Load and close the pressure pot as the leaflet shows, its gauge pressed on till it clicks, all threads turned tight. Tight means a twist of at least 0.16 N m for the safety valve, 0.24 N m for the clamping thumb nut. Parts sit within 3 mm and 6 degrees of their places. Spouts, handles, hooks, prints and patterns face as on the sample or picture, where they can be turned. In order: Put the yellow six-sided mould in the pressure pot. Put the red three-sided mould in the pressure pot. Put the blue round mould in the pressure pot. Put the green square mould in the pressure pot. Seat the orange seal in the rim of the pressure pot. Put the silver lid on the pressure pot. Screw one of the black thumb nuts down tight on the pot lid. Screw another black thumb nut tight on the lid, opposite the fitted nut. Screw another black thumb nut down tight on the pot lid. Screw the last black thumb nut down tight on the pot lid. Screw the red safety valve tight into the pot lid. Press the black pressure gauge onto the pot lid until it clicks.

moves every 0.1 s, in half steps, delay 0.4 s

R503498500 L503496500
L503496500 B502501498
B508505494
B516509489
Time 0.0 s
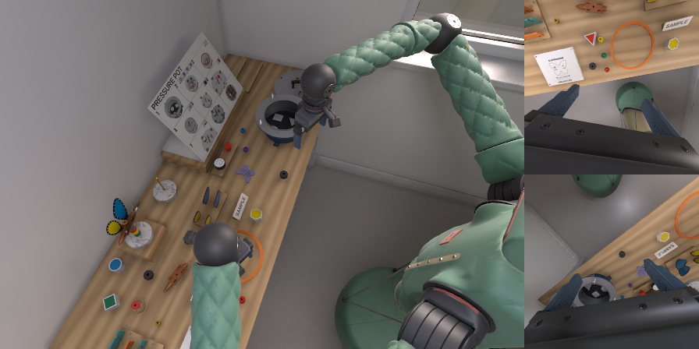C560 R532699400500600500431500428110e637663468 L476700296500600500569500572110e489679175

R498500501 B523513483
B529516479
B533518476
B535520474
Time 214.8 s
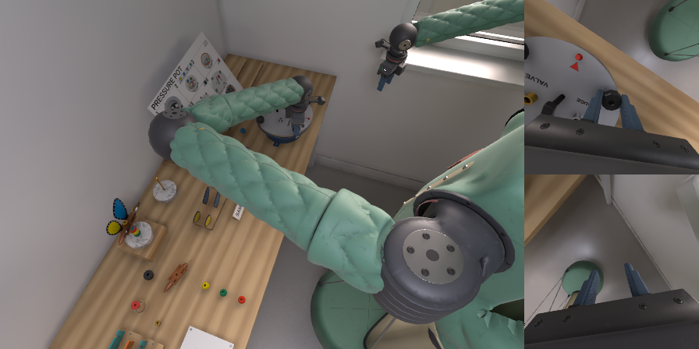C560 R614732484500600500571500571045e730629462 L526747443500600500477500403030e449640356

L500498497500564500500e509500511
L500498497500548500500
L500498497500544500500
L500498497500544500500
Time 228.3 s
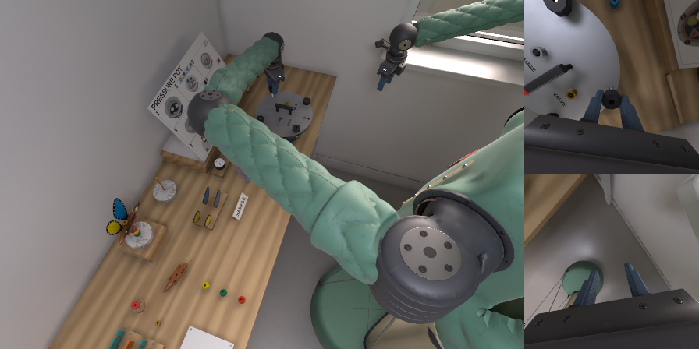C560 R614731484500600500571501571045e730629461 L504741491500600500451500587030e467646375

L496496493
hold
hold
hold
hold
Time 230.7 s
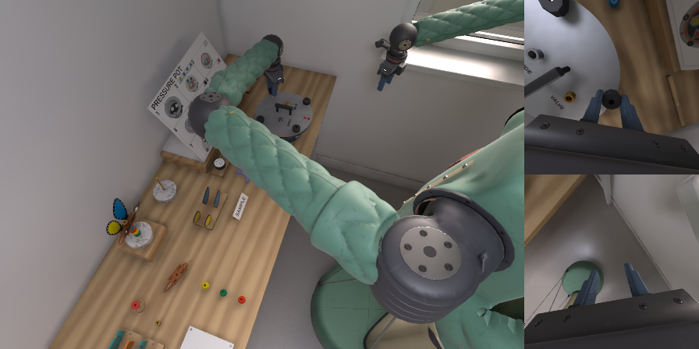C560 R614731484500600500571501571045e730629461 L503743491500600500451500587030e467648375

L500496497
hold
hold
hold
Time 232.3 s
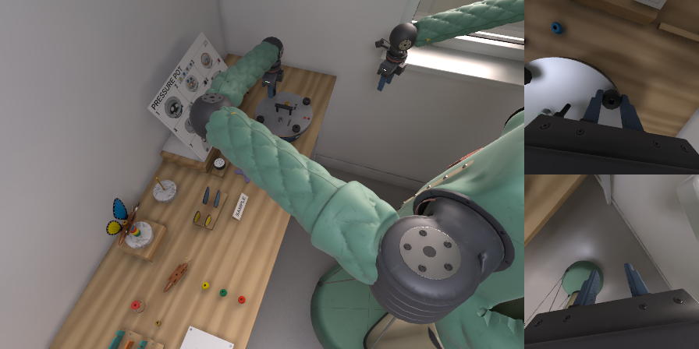C560 R614731484500600500571501571045e730629462 L503745491500600500549500587030e467649375

L500498497500614500500e520508517
L500498497500610500500
L500498497500612500500e517510511
L499498496500610500500
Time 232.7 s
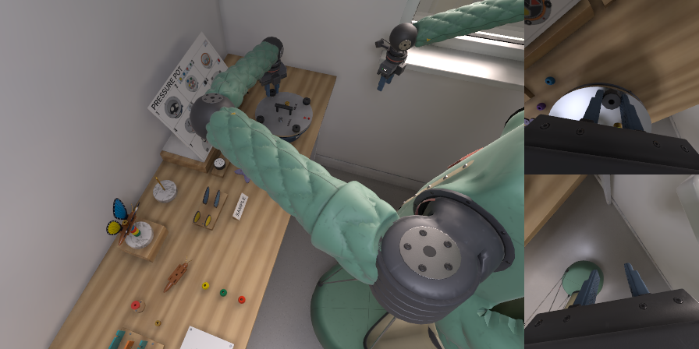C560 R614731484500600500571501571045e730629462 L503745491500600500597500525030e468649375

L499498496500610500500e519510515
L499498496500610500500
L499498496500610500500e517510511
L499498496500612500500
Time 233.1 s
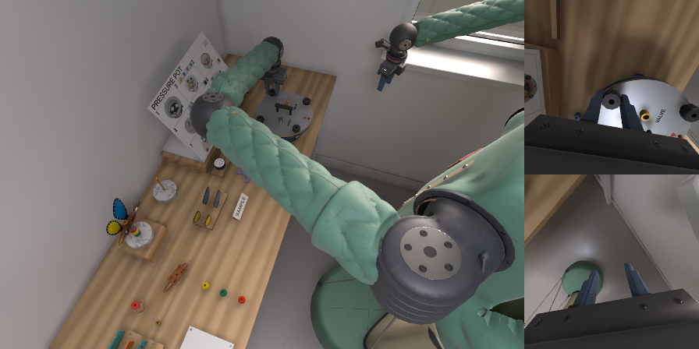C560 R614732484500600500571501571045e730629462 L504745491500600500584500446030e468648375

L499498496500610500500e519510515
L499498496500612500500
L499498496501610501500e516510512
L499498496500610500500
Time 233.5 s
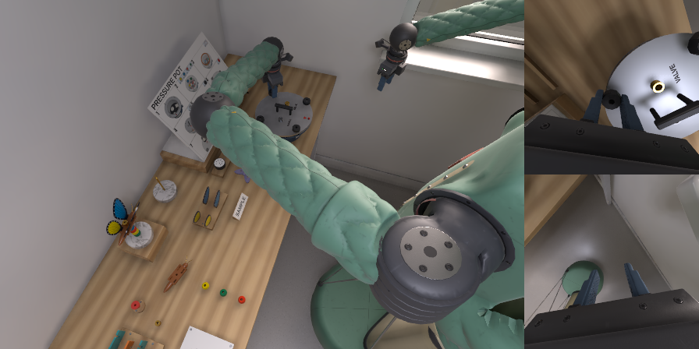C560 R614731484500600500571501571045e730629462 L504745491500600500520500402030e468648375

L499498496500612500500e519510515
L497498497500612500500
L497498497500610500500e519510512
L497498497500602500500
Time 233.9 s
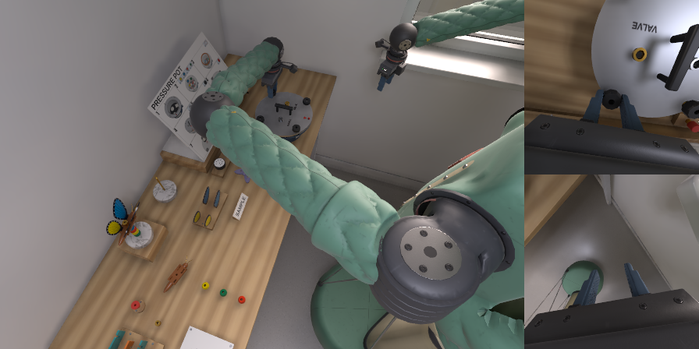C560 R614732484500600500571501571045e730629462 L504745491500600500443500418030e468648375

L497498497500568500500
hold
hold
hold
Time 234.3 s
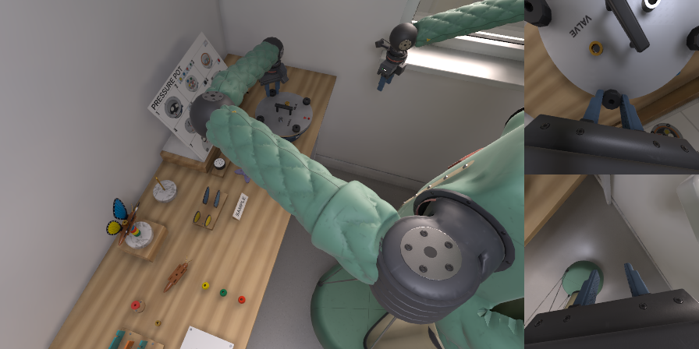C560 R614731484500600500571501571045e730629462 L503745491500600500401500485030e468648375

L500496497500500500500
hold
hold
hold
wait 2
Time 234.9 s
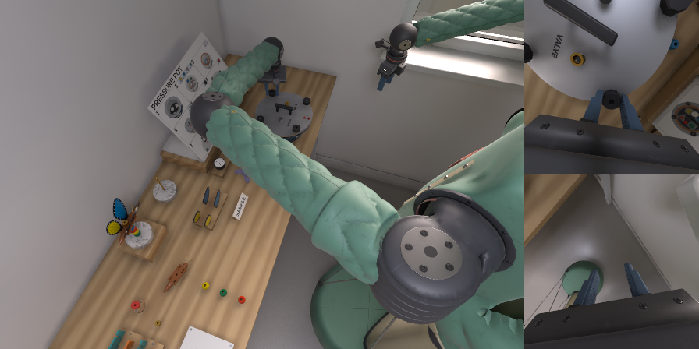C560 R614732484500600500571501571045e730629462 L503745491500600500400500506030e468648375

hold
hold
L501496496500500500514
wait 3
L500496497500490500500
L499498499500454500500
L499500499500418500500e520516514
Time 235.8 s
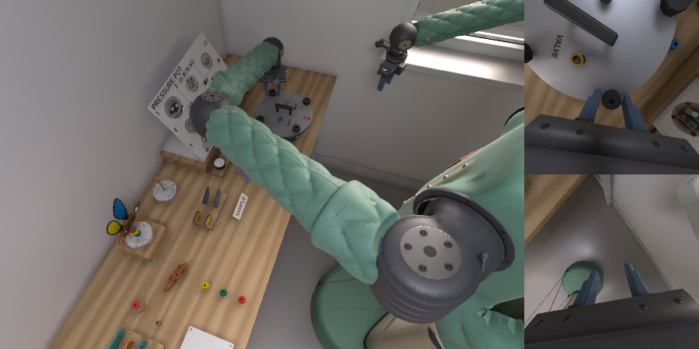C560 R614732484500600500571501571045e730629462 L504745491500600500400500506044e467648375

L497500497501400501500
L499496499501394501500e517512511
L500496497500392500500
L500496497500390500500e519512512
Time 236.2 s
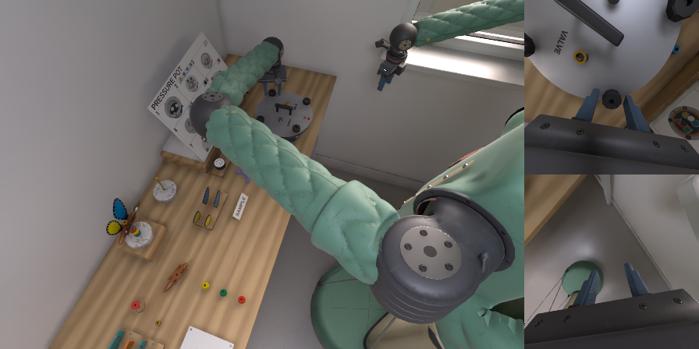C560 R614731484500600500571501571045e730629462 L504745491500600499401500483044e468648375

L500498494500390500500
L500496497500388500500e517508511
L500498497500388500500
L499496499501390501500
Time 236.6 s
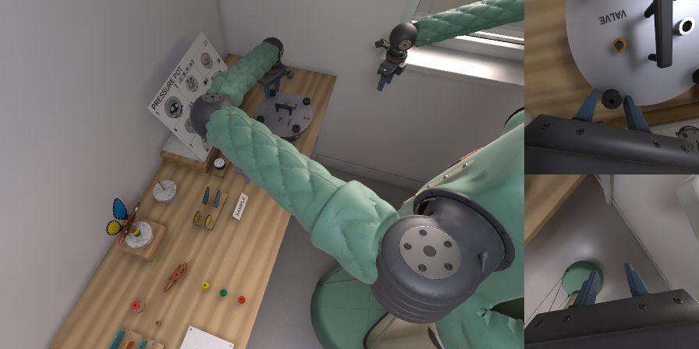C560 R614731484500600500571501571045e730629462 L503746491500600500441500419044e468649375

L500496497500390500500e519514512
L500496497501388499500
L500494497500390500500e517512511
L500498494500392500500
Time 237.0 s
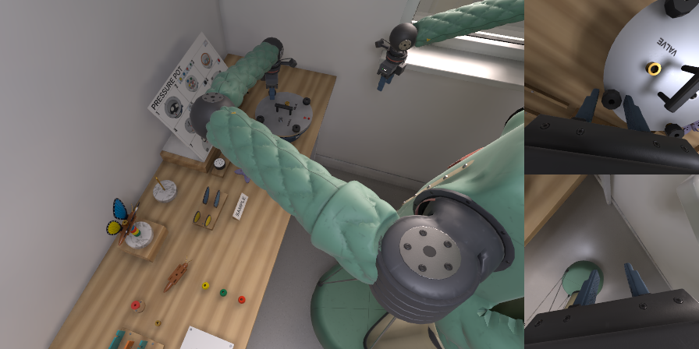C560 R614731484500600500571501571045e730629462 L503746491500600500518500402044e468650375

L500496497500390500500e519512512
L500498497500388500500
L500494497500388500500e519512512
L501498496500392500500
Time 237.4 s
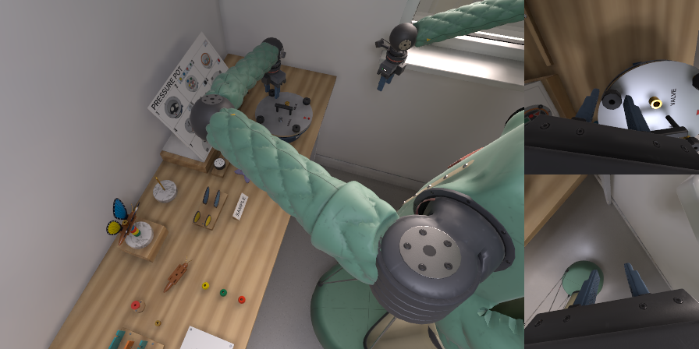C560 R614732484500600500571500571045e730629461 L503746491500600500584500445044e467650375

L500496497500390500500e517510511
L500498497500390500500
L500496497501388501500
L500496497503388500500e514514508
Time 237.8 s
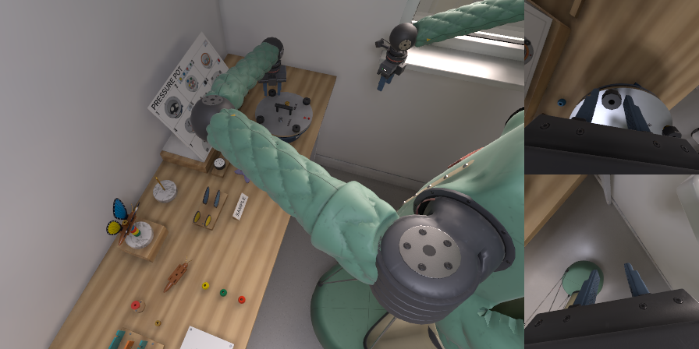C560 R614732484500600500571501571045e730629462 L503746491500600500597500523044e468651375

L499496496501390499500
L499496496500390500500e519512512
L501500496500388500500
L501496499500388500500e520514514
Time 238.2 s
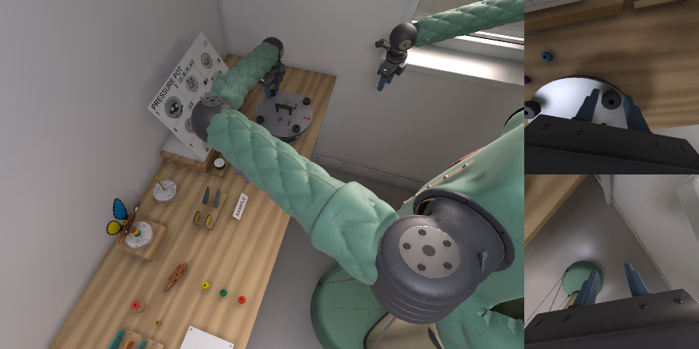C560 R614732484500600500571501571045e730629462 L504746491500600500551500586044e467651374

L500498497500392500500
L500494497500396500500e517512511
L500496494501428499500
hold
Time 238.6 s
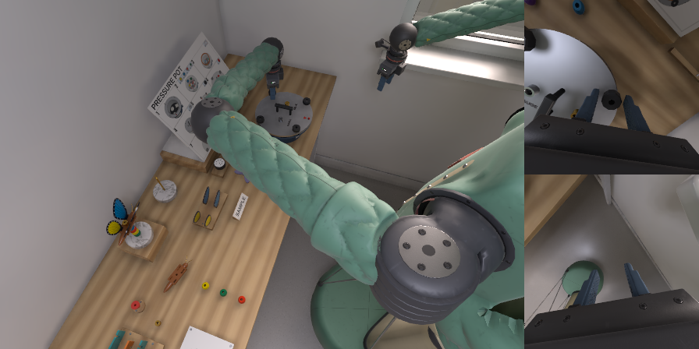C560 R614731484500600500571501571045e730629462 L503746491500600500472500596044e468652374

L500496497500494500500
L501496499500500500460
L501498499500500500460
L500498497500500500462
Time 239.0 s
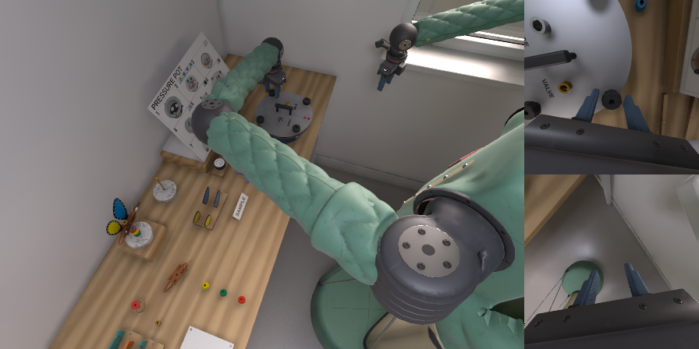C560 R614732484500600500571501571045e730629462 L503746491500600500423500563044e467653373

hold
L499498496500506500500
L499498496501540501500
L499498496501582501500e517502517
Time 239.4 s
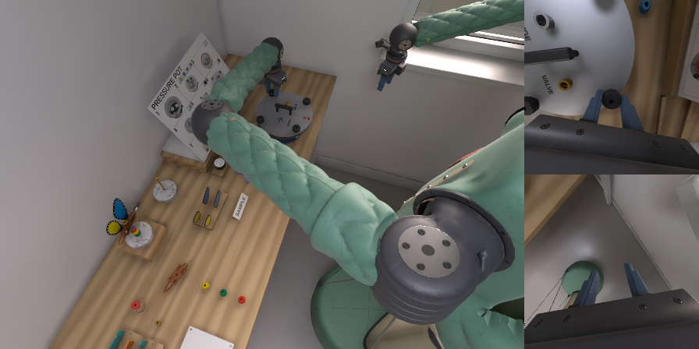C560 R614731484500600500571501571045e730629462 L503746491500600500422500563030e467653374

L500498497500606500500
L500498497501612501500
L500498497501610501500e517506514
L499498496500612500500
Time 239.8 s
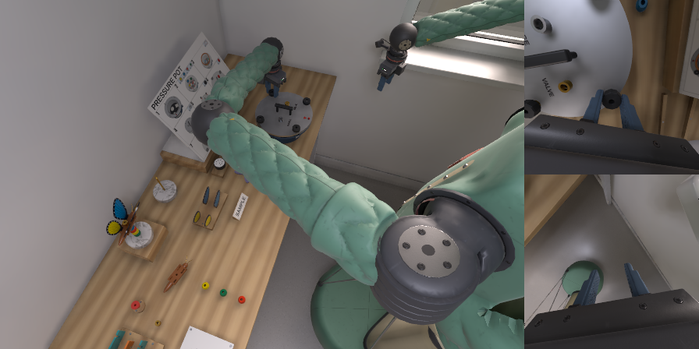C560 R614732484500600500571501571045e730629462 L503746491500600500435500576030e467652374

L500498497500612500500e520504517
L500498497501610501500
L500498497501610501500e517506514
L499498496500610500500
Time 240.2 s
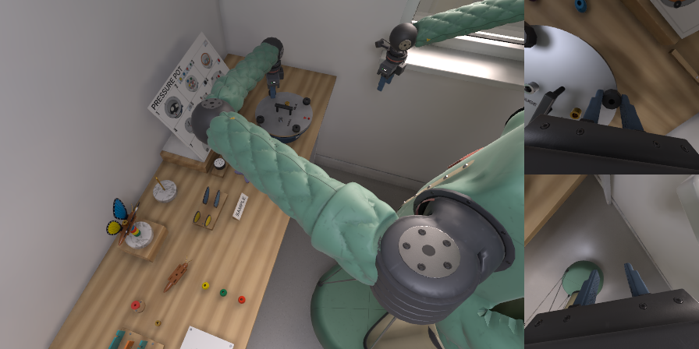C560 R614732484500600500571500571045e730629462 L503746491500600500511500599030e467652374

L500498497500610500500e517508511
L500498497500610500500
L500498497500612500500e520504517
L500498497500610500500
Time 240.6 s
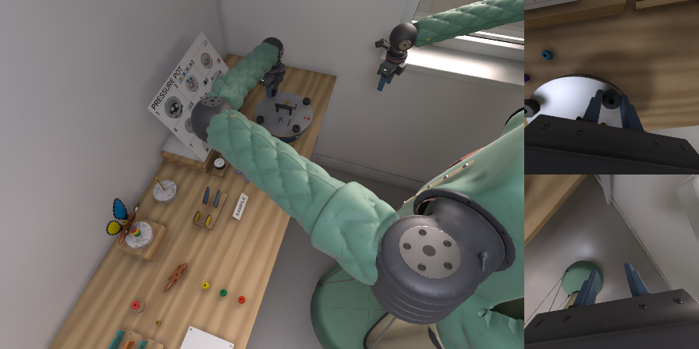C560 R614732484500600500571500571045e730629462 L503746491500600500580500561030e467651375

L500498497500612500500
L500498497500610500500e517510511
L500498497500610500500
L500498497500612500500e517506511
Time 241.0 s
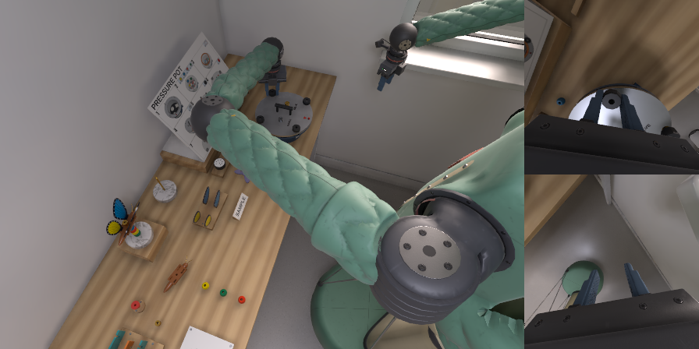C560 R614731484500600500571500571045e730629462 L503746491500600500599500485030e468650375

L500498497500612500500
L500498497500612500500e517508511
L500498497500612500500
L500498497500612500500e517508511
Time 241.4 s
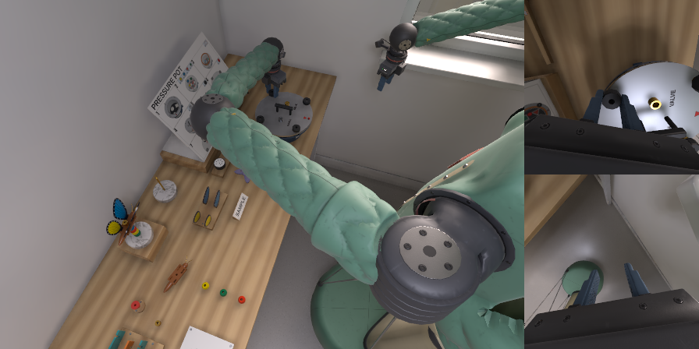C560 R614731484500600500571501571045e730629462 L503746491500600500558500419030e468649375

L500498497500610500500
L500498497500610500500e517508511
L500498497500610500500
L500498497500612500500e519512512
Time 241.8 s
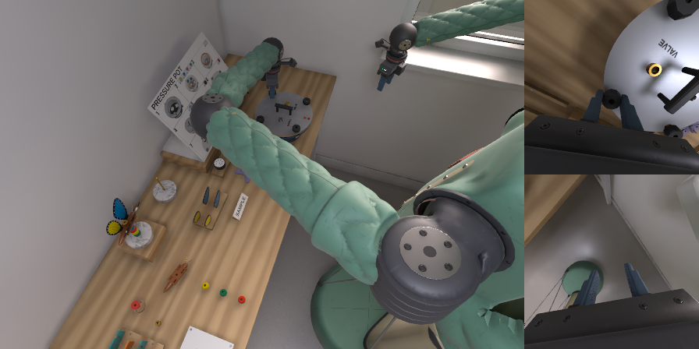C560 R614732484500600500571501571045e730629462 L503746491500600500480500402030e468649375

L500498497500610500500
L500498497500604500500e517508511
L500498497500570500500
hold
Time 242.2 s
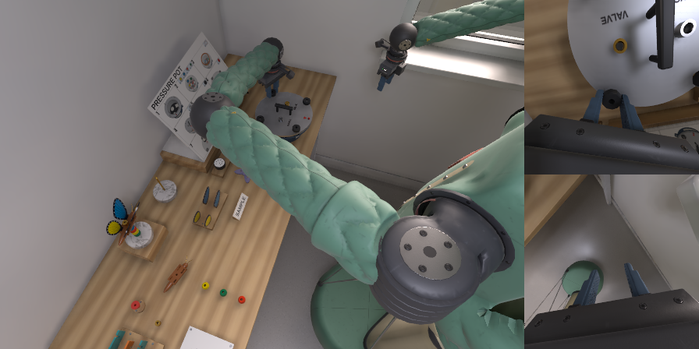C560 R614731484500600500571501571045e730629462 L503746491500600500415500447030e468649375

hold
L500498497500500500500
hold
L500498497500500500514
